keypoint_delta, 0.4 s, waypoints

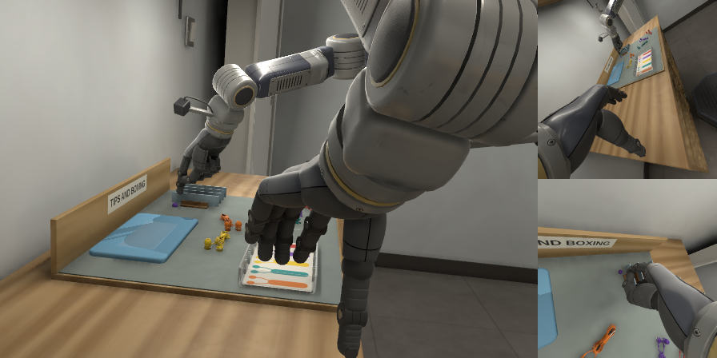R -123 256 1041, 10 99 -13, -61 16 77, 0, tips 32 78 94, 29 110 122, 6 40 64, -10 38 59, -22 37 55. L 53 168 384, -6 98 19, 30 20 -93, 96, tips 15 12 123, 21 -106 124, 4 -106 125, -13 -107 122, -28 -104 102. Base. Camera 313, 2 21 98, 100 -8 0

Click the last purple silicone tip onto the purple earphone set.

R502520486485505517485501518t500500500i500500500m500500500r500500500l500500500 L500500500 B500500500
